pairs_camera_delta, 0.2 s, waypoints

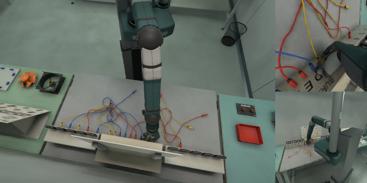R 50 296 850, -55 68 48, 83 37 42, 8, tips 18 30 107, 18 64 108, 7 44 74. Base. Camera 943, -1 -44 -90

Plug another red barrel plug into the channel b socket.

position x=+9 y=-19 z=-6 rotation rx=+0.0 ry=-0.4 rz=-0.9 grip=+6 thumb thumb_x=-1 thumb_y=-4 thumb_z=+0 index index_x=-1 index_y=+4 index_z=+0 middle middle_x=+0 middle_y=+0 middle_z=+0 | base forward=+0 left=+0 turn_left=+0.0
